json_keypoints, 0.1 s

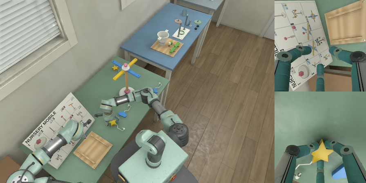R 527 -82 20, 0 0 -100, 43 -90 0, 31, tips 0 -11 145, 15 10 149, -36 21 147. L 472 179 277, 42 -4 -91, -79 -50 -34, 46, tips 0 31 147, 27 -15 147, -27 -16 147. Base. Camera -126 235 1298, 46 -41 -79, -67 -75 0
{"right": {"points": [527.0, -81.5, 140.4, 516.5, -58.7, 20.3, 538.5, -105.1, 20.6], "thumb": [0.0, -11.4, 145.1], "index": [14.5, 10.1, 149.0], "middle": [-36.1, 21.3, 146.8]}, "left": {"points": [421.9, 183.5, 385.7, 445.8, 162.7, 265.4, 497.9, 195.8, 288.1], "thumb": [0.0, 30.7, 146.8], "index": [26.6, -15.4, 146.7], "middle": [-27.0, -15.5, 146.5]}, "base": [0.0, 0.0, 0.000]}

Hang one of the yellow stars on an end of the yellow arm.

{"right": {"points": [526.0, -88.5, 179.9, 519.9, -70.7, 59.9, 535.0, -104.6, 59.9], "thumb": [0.0, -10.0, 146.6], "index": [9.4, 5.3, 146.6], "middle": [-32.4, 18.5, 146.1]}, "left": {"points": [421.8, 183.4, 386.0, 445.7, 162.8, 265.6, 497.8, 195.8, 288.2], "thumb": [0.0, 30.8, 146.8], "index": [26.7, -15.4, 146.7], "middle": [-27.1, -15.7, 146.4]}}
